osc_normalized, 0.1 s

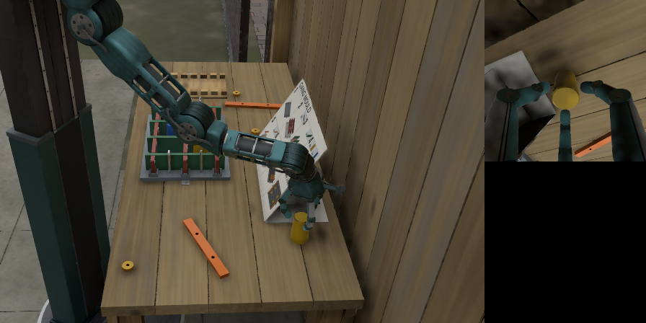R 618 123 80, 0 0 -100, -38 -92 0, 57, tips 0 -37 153, 32 18 153, -32 19 153. Base. Camera 889 -981 1054, -31 75 -58, 91 41 5

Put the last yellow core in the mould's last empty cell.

[-0.001, 0.000, -0.009, 0.000, 0.000, 0.000, 0.22, 0.000, 0.000, 0.000, 0.000, 0.000, 0.000, 0.000, 0.000, 0.000, 0.000, 0.000, 0.000]
